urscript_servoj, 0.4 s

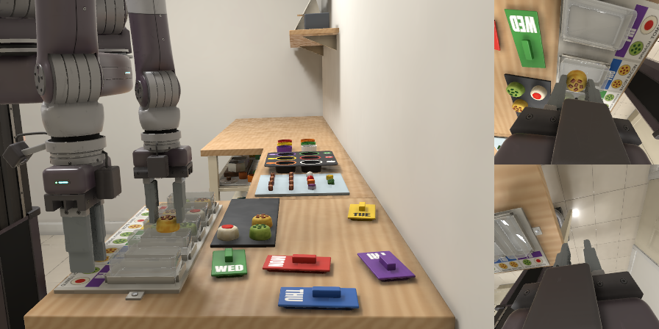R joints 47 36 44 110 0 -10 -48, 225 -369 109, 0 0 -100, 0 -100 0, 28. L joints -55 41 48 81 1 9 -35, 256 -96 82, 0 0 -100, -100 0 0, 38. Torso joints 919. Base. Camera 487 -948 330, -9 98 -18, 100 9 -4
servoj([0.8260, 0.6224, 0.7687, 1.9222, 0.0070, -0.1686, -0.8356]) # right
rq_move(178) # right
servoj([-0.9648, 0.7242, 0.8417, 1.4087, 0.0155, 0.1622, -0.6188]) # left
rq_move(153) # left
set_torso([0.919])
set_base([0.000, 0.000, 0.0000])

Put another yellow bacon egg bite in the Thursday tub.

servoj([-0.9599, 0.8395, 0.8424, 1.3248, 0.0177, 0.1293, -0.6261]) # left
rq_move(163) # left
set_base([0.000, 0.000, 0.0001])
